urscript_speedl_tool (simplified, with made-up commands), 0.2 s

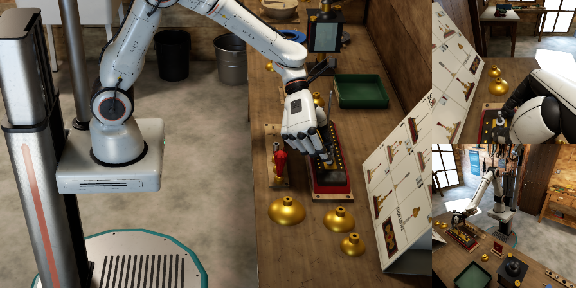R 301 956 1333, 51 84 -16, -34 3 -94, 7, tips 23 45 177, 23 82 178, 9 64 89, -14 61 79, -31 59 72. Base. Camera 1040, -1 57 82, 100 1 0

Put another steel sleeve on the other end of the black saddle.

speedl(in_tool([0.005, 0.009, -0.103, 0.00, 0.00, 0.00]), a=5)
rq_move(233)
set_thumb([-0.001, -0.023, 0.000])
set_index([-0.005, 0.028, 0.000])
set_middle([0.000, -0.007, 0.010])
set_ring([-0.001, -0.002, 0.011])
set_little([0.000, -0.003, 0.008])
set_base([0.000, 0.000, 0.00])
